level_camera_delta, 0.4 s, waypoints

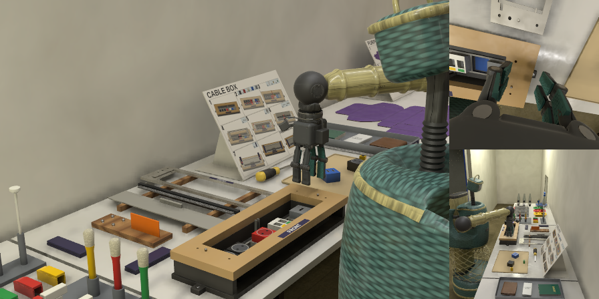R 211 585 1616, 0 100 -1, 67 1 74, 56. Base. Camera 698, -1 30 95, 100 2 0

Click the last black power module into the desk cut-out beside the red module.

R573515624501508500503 B500500500
